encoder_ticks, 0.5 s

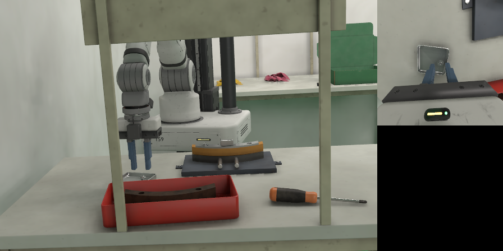R joints -7 35 102 0 43 0, 594 67 901, -1 0 -100, -13 99 0, 26. Torso joints 498. Camera 1737 568 1255, -93 -30 -21, -29 95 -6
1967,2451,3210,2047,2536,2045,26,498

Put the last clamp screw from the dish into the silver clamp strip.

1965,2469,3212,2047,2515,2048,23,498
